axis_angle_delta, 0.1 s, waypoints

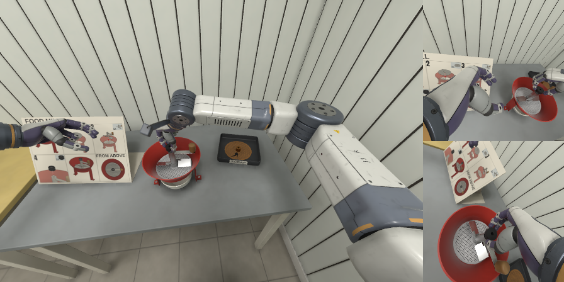R 560 93 1002, 0 0 -100, 78 62 0, 29, tips 14 23 125, 24 67 125, 6 67 125, -10 43 56, -22 42 51. L 540 330 1075, 4 -73 -68, -100 -8 3, 55, tips 15 -12 124, 23 -82 125, 6 -82 126, -10 -40 66, -21 -39 60. Base. Camera 133 -11 1397, 74 -9 -67, -13 -99 0

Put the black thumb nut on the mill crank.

right position: 0.2 0.1 0.0; rotation: -0.04 -0.01 1.00 1.0; gripper: 5.1; thumb: 0.0 -1.4 -0.1; index: 0.0 1.5 0.0; middle: 0.0 1.5 0.0; ring: 0.0 -0.2 0.2; little: 0.1 -0.2 0.2
left position: 0.1 -0.1 -0.1; rotation: -0.75 -0.66 -0.01 0.3; gripper: 5.6; thumb: 0.0 0.0 0.0; ring: 0.0 0.0 0.0; little: 0.0 0.0 0.0
base: 0.0 -0.1 0.0
